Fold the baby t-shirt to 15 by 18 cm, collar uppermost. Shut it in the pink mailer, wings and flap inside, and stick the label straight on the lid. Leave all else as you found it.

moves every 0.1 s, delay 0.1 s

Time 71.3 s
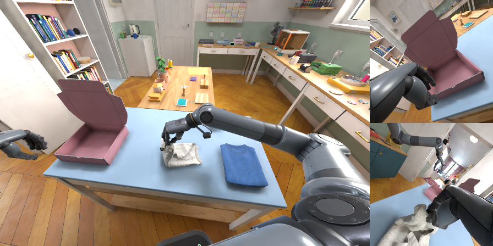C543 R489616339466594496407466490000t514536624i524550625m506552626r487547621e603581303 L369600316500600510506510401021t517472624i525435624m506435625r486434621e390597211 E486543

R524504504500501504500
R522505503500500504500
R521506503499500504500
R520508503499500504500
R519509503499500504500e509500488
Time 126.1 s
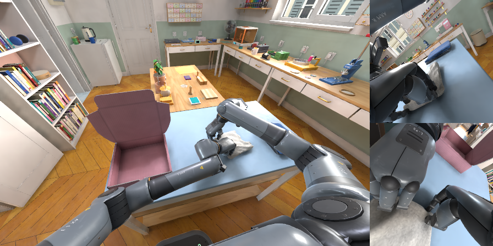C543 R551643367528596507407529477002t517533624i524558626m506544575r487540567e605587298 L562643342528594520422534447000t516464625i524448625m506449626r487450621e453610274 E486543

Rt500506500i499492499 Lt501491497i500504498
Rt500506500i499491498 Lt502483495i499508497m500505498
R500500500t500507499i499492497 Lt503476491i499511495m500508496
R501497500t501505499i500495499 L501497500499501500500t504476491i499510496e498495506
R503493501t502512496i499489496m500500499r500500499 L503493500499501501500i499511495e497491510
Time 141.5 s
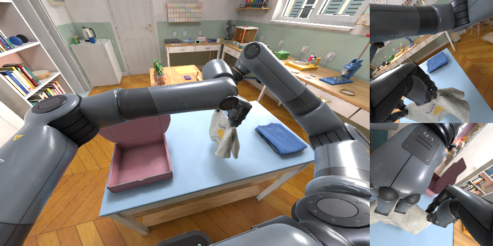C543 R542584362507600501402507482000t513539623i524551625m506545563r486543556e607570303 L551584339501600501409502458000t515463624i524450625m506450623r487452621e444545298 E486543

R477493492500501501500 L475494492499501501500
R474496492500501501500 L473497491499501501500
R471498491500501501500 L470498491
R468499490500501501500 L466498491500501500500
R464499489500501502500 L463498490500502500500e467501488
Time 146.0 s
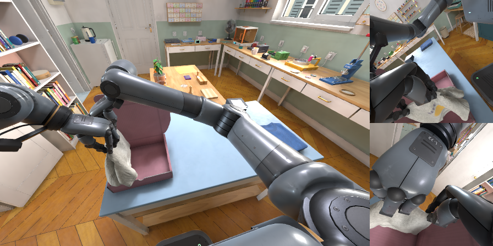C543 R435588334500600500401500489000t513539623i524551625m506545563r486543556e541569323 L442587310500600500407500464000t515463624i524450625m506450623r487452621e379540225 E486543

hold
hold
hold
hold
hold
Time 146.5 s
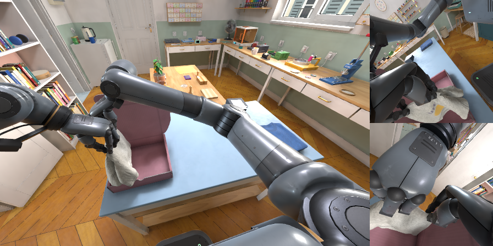C543 R435588334500600500401500489000t513539623i524551625m506545563r486543556e541569323 L442587310500600500407500464000t515463624i524450625m506450623r487452621e379540225 E486543

hold
hold
hold
hold
hold
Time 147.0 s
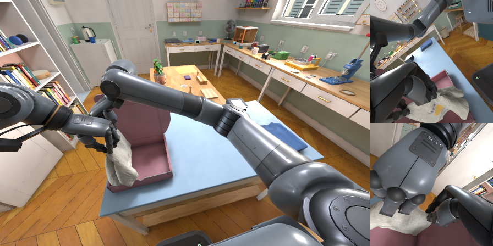C543 R435588334500600500401500489000t513539623i524551625m506545563r486543556e541569323 L442587310500600500407500464000t515463624i524450625m506450623r487452621e379540225 E486543

hold
hold
hold
hold
hold
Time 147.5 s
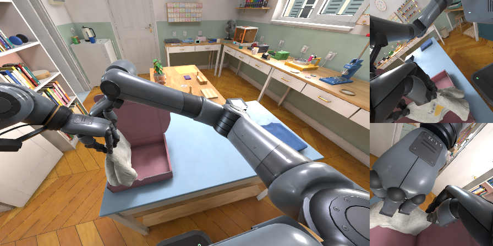C543 R435588334500600500401500489000t513539623i524551625m506545563r486543556e541569323 L442587310500600500407500464000t515463624i524450625m506450623r487452621e379540225 E486543

hold
hold
hold
hold
hold
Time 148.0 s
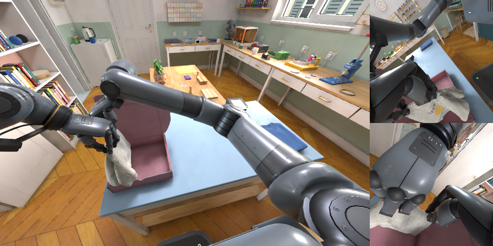C543 R435588334500600500401500489000t513539623i524551625m506545563r486543556e541569323 L442587310500600500407500464000t515463624i524450625m506450623r487452621e379540225 E486543

hold
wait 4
R504496501 L505496501
R509492502 L509492502
R513490503 L512490502e500499508
R514490502 L514490502
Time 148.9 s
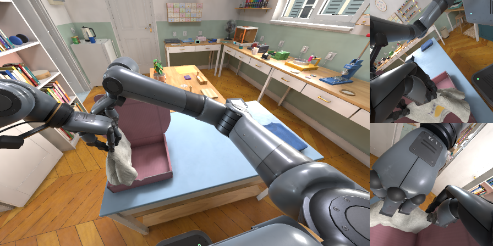C543 R438586335500600500401500489000t513539623i524551625m506545563r486543556e543568323 L445585310500600500407500464000t515463624i524450625m506450623r487452621e379541227 E486543

R515489503 L515489503
R515489503 L515489503
R516489504 L516489504
R518489504 L519489504
R521491505 L520491504
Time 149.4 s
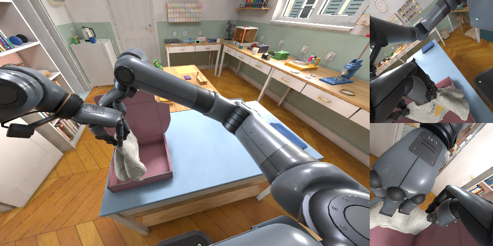C543 R446580337500600500401500489000t513539623i524551625m506545563r486543556e549567324 L453579312500600500407500464000t515463624i524450625m506450623r487452621e379542234 E486543

R522493505 L521493504
R523496505 L523496505
R524498506 L525498506
R526499507 L526499507
R528500508 L528499507e508501525
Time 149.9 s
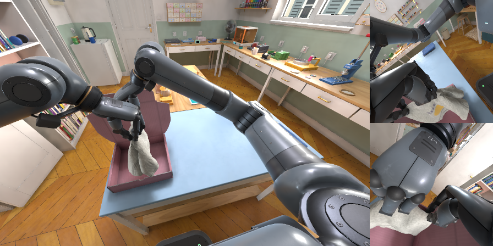C543 R458577340500600500401500489000t513539623i524551625m506545563r486543556e558568325 L466577315500600499407500464000t515463624i524450625m506450623r487452621e381545245 E486543

R530500508 L530500507
R531500508e526501496 L531500508
R532500509 L532500509
R532499509500500500500 L532499509
R532500509 L533499509
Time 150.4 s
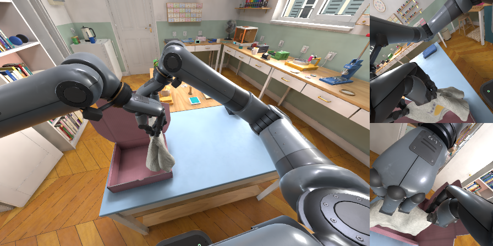C543 R475577344500600500401500489000t513539623i524551625m506545563r486543556e571570323 L483577320500600499407499464000t515463624i524450625m506450623r487452621e387546261 E486543

R533500510 L533499509501500499500
R532500510 L532500509
R531500510 L531500509
R530500510 L530500510
R530501510 L530501510
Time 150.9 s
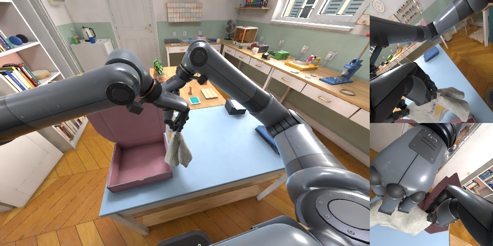C543 R493577350500600500401500489000t513539623i524551625m506545563r486543556e584571318 L500577325500600500407500465000t515463624i524450625m506450623r487452621e398547276 E486543

R529503510 L529502509e523496519
R529504510 L528503509
R528504509 L528504509
R527504510 L527505508500500499500
R526505510 L526506508
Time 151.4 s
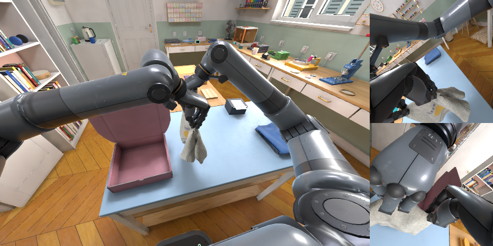C543 R508579355500600500401500488000t513539623i524551625m506545563r486543556e593572313 L516579331500600500406500465000t515463624i524450625m506450623r487452621e411546287 E486543

R525506509 L525506509
R524507508 L524506508
R522506508 L523506508
R521506508 L522506507500500500500
R520506508 L520505507
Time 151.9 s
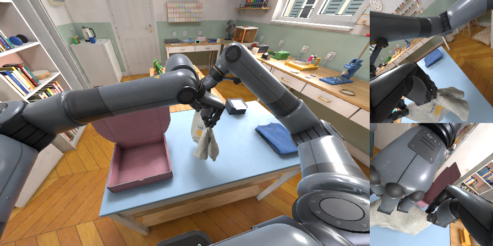C543 R522583360500600500401500488000t513539623i524551625m506545563r486543556e600573309 L529582335500600500406500465000t515463624i524450625m506450623r487452621e423547293 E486543

R519506507 L519505507
R518506507 L518506507e517499505
R516505507 L516506506e516497504
R515505506e506498496 L515505505e514500504
R513505505 L513505505
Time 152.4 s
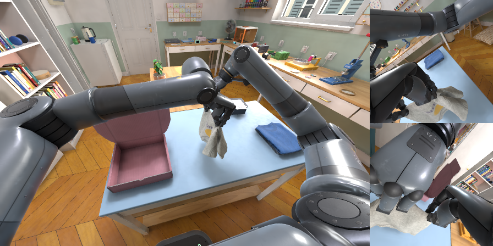C543 R532586364500600500401500488000t513539623i524551625m506545563r486543556e603573306 L539585339500600500406500465000t515463624i524450625m506450623r487452621e433546296 E486543

R511504504 L511504505
R507502502 L507502502
R502500501
hold
hold
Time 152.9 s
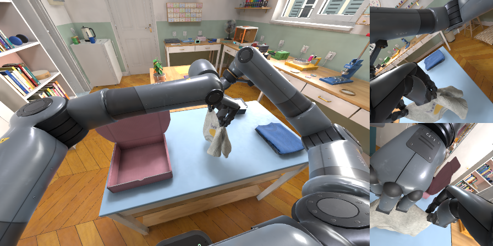C543 R536587365500600500401500488000t513539623i524551625m506545563r486543556e605572304 L543587341500600500406500465000t515463624i524450625m506450623r487452621e438547297 E486543

hold
hold
R500500500 L500500500 B500500499
R499500500 L499500500 B500500498
R498500500 L498500501500499500500 B500500495
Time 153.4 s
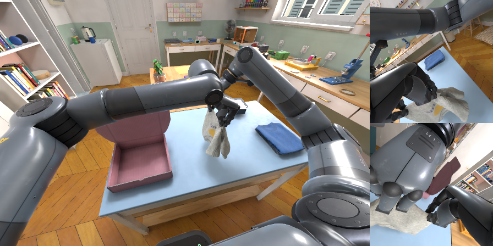C543 R536587365500600500401500488000t513539623i524551625m506545563r486543556e605572304 L543587341500600500406500465000t515463624i524450625m506450623r487452621e438547297 E486543

R497500500 L497500501 B500500493
R496500500500499500500 L497500500 B500500490
R494500501 L496499500500499500500 B500500488
R492499502500498500500 L493499502500498500500 B500500486
R489499502500498500500 L491500503500498500500 B500500484
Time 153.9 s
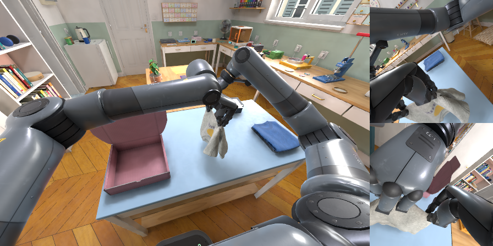C543 R534587366500600500401500487000t513539623i524551625m506545563r486543556e604573305 L541586341500600500407500463000t515463624i524450625m506450623r487452621e436547297 E486543

R487500502500498500500 L489500503500498500500 B500500483
R485500501500497500500 L487500502500497500500 B500500482
R483499501500496500500 L486500503500497500500 B500500480
R481499502500496500500 L485500503500497500500 B500500479
R481500502500497500500 L484499503500496500500 B500500478
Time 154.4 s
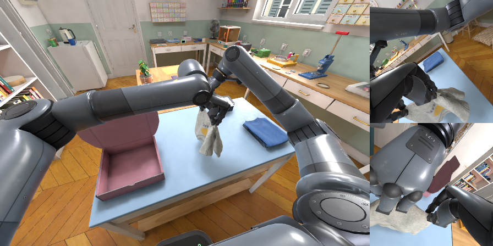C543 R525587367500600500402500481000t513539623i524551625m506545563r486543556e597573311 L534587343500600500409500458000t515463624i524450625m506450623r487452621e431548295 E486543

R480500502501497500500 L483500503499496500500 B500500477
R479500501501496500500 L481500503499496501500 B500500476
R478499500500495501500 L481500503500496501500 B500500476
R476499500500495501500 L481500503501495500500e483498493 B500500477
R476500501500496500500 L480500502500495500500e484497493 B500500477
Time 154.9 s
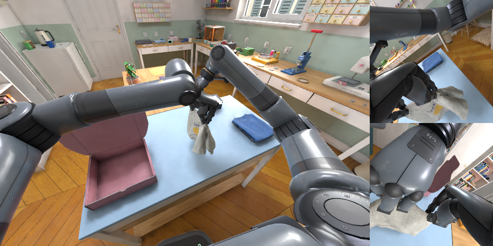C543 R514587368500600500403500474000t513539623i524551625m506545563r486543556e589573316 L524586345500600500413500451000t515463624i524450625m506450623r487452621e423548293 E486543

R476500500500496500500 L479500502500496500500e483498492 B500500477
R477499499500496500500 L480500502500496500500 B500500477
R477500499500496500500 L481500501500496500500 B500500479
R478500499501495500500 L482499501500496500500 B500500480
R478500498501496500500 L482499500500496501500 B500500481
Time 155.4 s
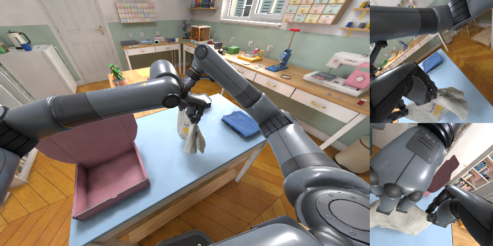C543 R501587368500600500406500466000t513539623i524551625m506545563r486543556e578572320 L514587345500600500417500444000t515463624i524450625m506450623r487452621e414548289 E486543

R480499498500496500500 L482500500499496501500 B500500482
R481500498500496500500 L484500500499496500500 B500500484
R482500498500497500500 L485500500500496500500 B500500486
R484499498500497500500 L486500499500497500500 B500500488
R486500497500497500500 L487500499500497500500 B500500491
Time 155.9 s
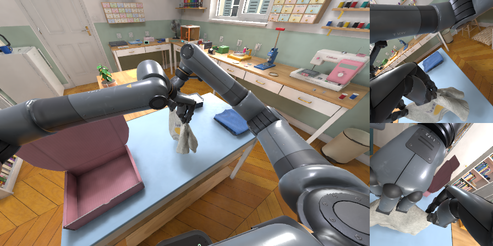C543 R490587367500600500409500460000t513539623i524551625m506545563r486543556e570571323 L505587345500600500421500438000t515463624i524450625m506450623r487452621e408548285 E486543

R488500497 L489500500 B500500493
R490500498500498500500 L492500499500498500500 B500500495
R492499499 L494500500
R494499499 L495499500500499500500
R496500499501499500500 L496499499
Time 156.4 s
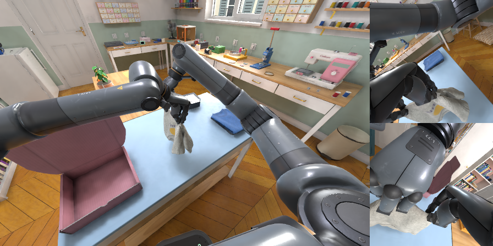C543 R485587366500600500410500456000t513539623i524551625m506545563r486543556e565570324 L500587345500600500424500435000t515463624i524450625m506450623r487452621e405548282 E486543

R497500499 L497500499
R498500500 L499500500500499500500
R499500500
hold
hold
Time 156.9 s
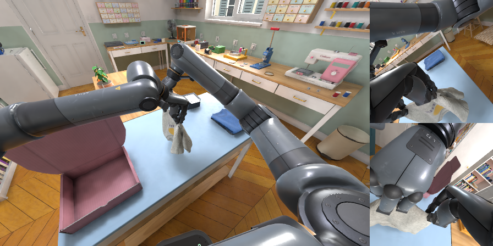C543 R483587366501600500411501455000t513539623i524551625m506545563r486543556e564570324 L499587345500600500425500434000t515463624i524450625m506450623r487452621e404548282 E486543

hold
hold
hold
hold
hold
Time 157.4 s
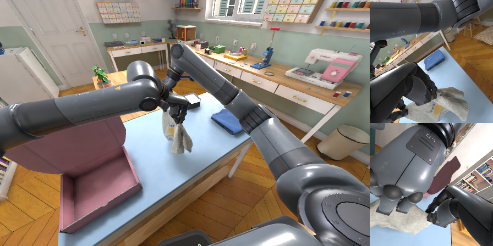C543 R483587366500600500411501455000t513539623i524551625m506545563r486543556e564570324 L499587345500600500425500434000t515463624i524450625m506450623r487452621e404548282 E486543

hold
hold
hold
hold
hold
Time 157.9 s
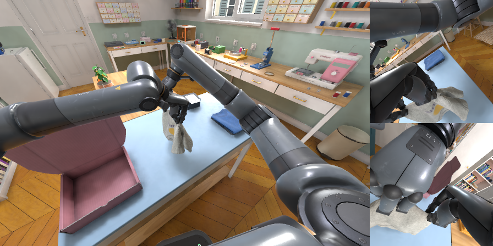C543 R483587366500600500411501455000t513539623i524551625m506545563r486543556e564570324 L499587345500600500425500434000t515463624i524450625m506450623r487452621e404548282 E486543

hold
hold
R505500503 L505500503
R511500507 L511500507
R516500510 L516501510
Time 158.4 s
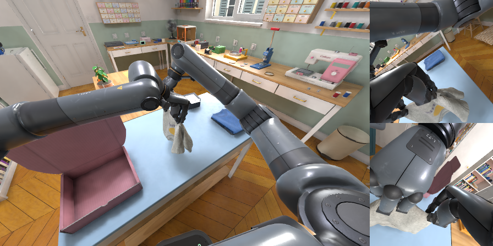C543 R485587367501600500411501455000t513539623i524551625m506545563r486543556e564570324 L500587346500600500425500434000t515463624i524450625m506450623r487452621e405548283 E486543

R518501511 L518501511
R519501512 L519502511
R520502513 L520502512
R521502514 L522502514
R523503515 L523503515
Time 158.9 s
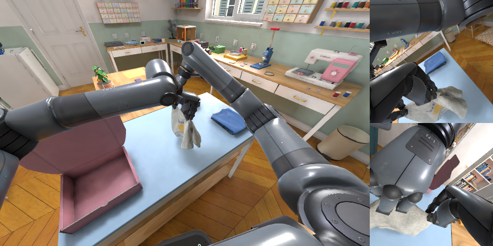C543 R495588373500600500411500455000t513539623i524551625m506545563r486543556e568569324 L510588353500600499425500434000t515463624i524450625m506450623r487452621e414549289 E486543

R524504515500499500500 L524504515
R524505515 L525504515
R524504515500500500500 L524505514
R524504515 L524506514
R523506515500501500500 L524506514500499500500e526499506
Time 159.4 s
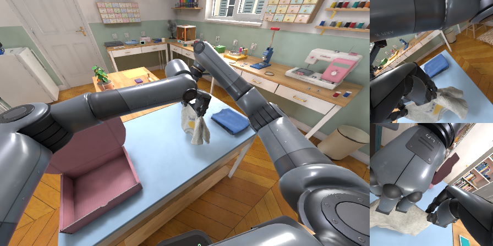C543 R508591381500600500411500455000t513539623i524551625m506545563r486543556e570568323 L523590361500600500425500434000t515463624i524450625m506450623r487452621e428550295 E486543

R522508514500502500500 L523507514500498500500e528498506
R521509513500503500500 L521509513
R519509512500503500500 L520509512501499499500
R517509511500503499500 L517510510
R516508510 L515509509500499500500
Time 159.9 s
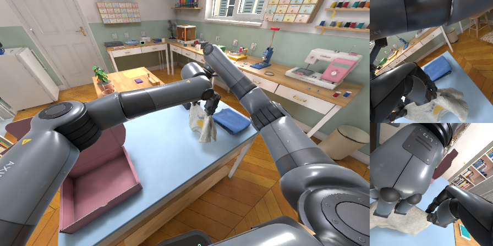C543 R519595389499600499409499459000t513539623i524551625m506545563r486543556e572567323 L535595368500600500426500433000t515463624i524450625m506450623r487452621e443551298 E486543

R513508508501502500500 L513508508500499500500
R510507506 L511507506
R504506502 L504506501
R496505497 L497505497
R492505494 L492505495
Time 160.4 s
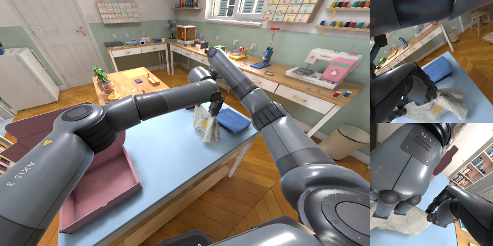C543 R524599392500600500408500461000t513539623i524551625m506545563r486543556e572567323 L540599371500600500426500432000t515463624i524450625m506450623r487452621e451553299 E486543

R491505494 L491505495
R491507494 L491506494500499500500
R491508494 L491507494
R491508493e503505499 L490508493500500500500
R490508493e503504499 L489508493
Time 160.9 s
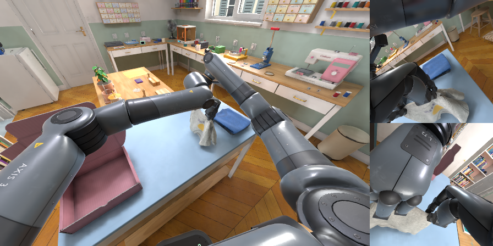C543 R520603388500600500408500461000t513539623i524551625m506545563r486543556e573571322 L535602368500600500427500432000t515463624i524450625m506450623r487452621e445555299 E486543

R489508492 L489509492501500499500
R487509492500500499500 L488510492
R487511492500499498500 L487510492501500498500e480505496
R487511492501499498500 L487510492502500498500e479504495
R487511491501499498500 L486511492502500498500
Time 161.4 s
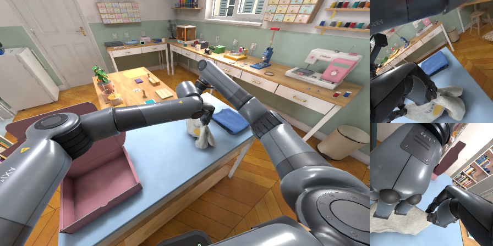C543 R514608384502600500408502460000t513539623i524551625m506545563r486543556e574574321 L529608364502600502427503432000t515463624i524450625m506450623r487452621e436558297 E486543

R487512491501499499500 L487512492502500498500
R487512491501499499500 L487513491502500498500
R486513491501499498500 L486513491502500498500
R486513491501499498500 L485512492502500497500
R486513491501499498500 L485513492502500497500
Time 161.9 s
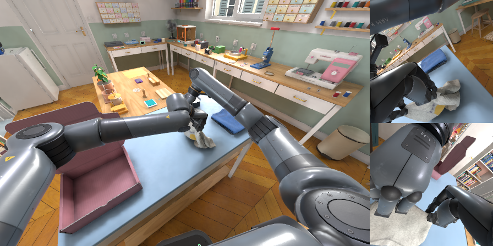C543 R506615380505600503409506459000t513539623i524551625m506545563r486543556e573578320 L522614359506600506427509432000t515463624i524450625m506450623r487452621e425562294 E486543

R486513491501499498500 L486513491502500497500
R486513491501499498500 L486513491503500498500
R486513492501499497500 L486514492503500497500
R486513491502498496500 L486514492503500497500
R486513491503498496500 L486513492503499496500
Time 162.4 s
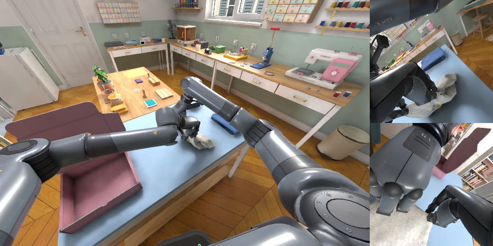C543 R499622375510599505411511457000t513539623i524551625m506545563r486543556e570581319 L514622355512599511427516433000t515463624i524450625m506450623r487452621e415569288 E486543

R487513491503499496500 L486512491504499496500
R487512492502499495500 L487512492504500496500
R487512492502499495500 L487513493503500496500
R488512492502499496500 L487513493503500497500
R488511492503499496500 L488512493503500497500
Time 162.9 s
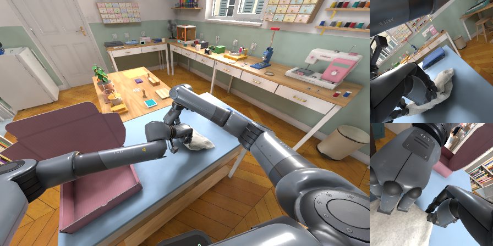C543 R492629371519598509413521455000t513539623i524551625m506545563r486543556e565584319 L507629350519597517429526434000t515463624i524450625m506450623r487452621e406578279 E486543

R489510493503499496500 L490511493503500496500
R489510494502499497500 L489510494503500497500
R490510494502500497500 L489510495503500497500
R491509494502500497500 L490510495503500497500
R492508494502499497500 L492509494503500497500
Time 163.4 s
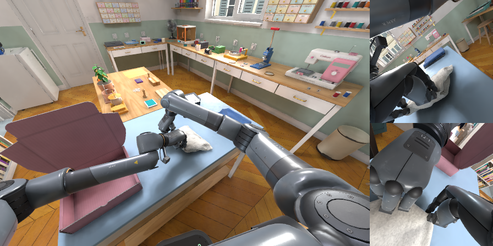C543 R487635367525596514415529455000t513539623i524550625m506545563r486543556e561585319 L502634347525594523431534436000t515463624i524450625m506450623r487452621e401586270 E486543

R492507495501499497500 L493508495502499498500
R493507496501499497500 L493507496502499498500
R494506496501500498500 L494506496502500498500
R497504497501500499500 L496504497
hold
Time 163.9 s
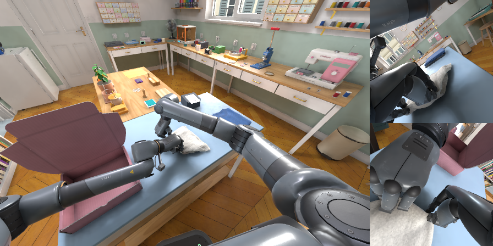C543 R483639365530594516417534455000t513539623i524550625m506545563r486543556e557586319 L498638345528592526433539437000t515463624i524450625m506450623r487452621e399592262 E486543

hold
hold
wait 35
Rt506518493i499481491m500500501r500499501 Lt505475489i499515493m500504498r500499500
Rt505508497i500493496m500499504r500498504 Lt504487495i500504498m500496500r499492500
Rt504492500i501510500m500501507r500498507 Lt502504499i501488500m500486501r499486501
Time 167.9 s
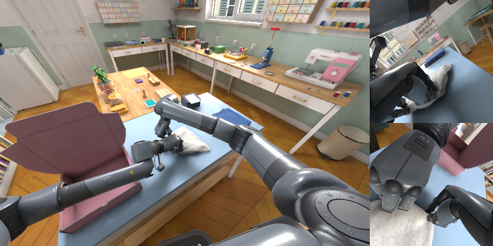C543 R483639365530594517417534455000t513539623i524551625m506545563r486543556e557587319 L498638344528592526433539437000t515463624i524450625m506450623r487452621e399592262 E486543

Rt504485500i502518500m500499509r500500507 Lt502513500i502482501m500482501r499485500
Rt504483501i502519500m500499508r500500506 Lt502516501i502479500m500484501r499485500
Rt501489500i501512500m500499505r500499504 Lt500511501i501488500m500492501r499491499
Rt500496500i500504500 Li500496499r499494500
Rt499500500i500499500 Lr500498500
